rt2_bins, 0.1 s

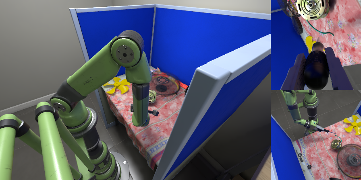R 327 -34 155, 49 71 -51, -29 -42 -86, 31. Camera 47 -410 646, 42 63 -65, 83 -56 0

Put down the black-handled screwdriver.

0 129 131 125 117 107 147 252
